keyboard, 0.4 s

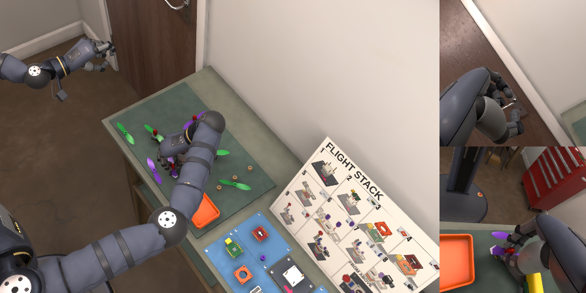R -66 1183 687, -1 100 1, -100 -1 -4, 4, tips 16 37 124, 24 57 125, 6 57 125, -10 42 56, -22 41 51. L -262 1037 967, 68 59 44, -49 81 -32, 11, tips 17 -28 107, 18 -65 107, 6 -44 74, -10 -40 66, -21 -39 60. Camera 1246, 5 84 54, 100 -6 0

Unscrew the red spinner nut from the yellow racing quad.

R> r1 w1 q5 x4 thumb -1 0 0 ring 0 1 -1
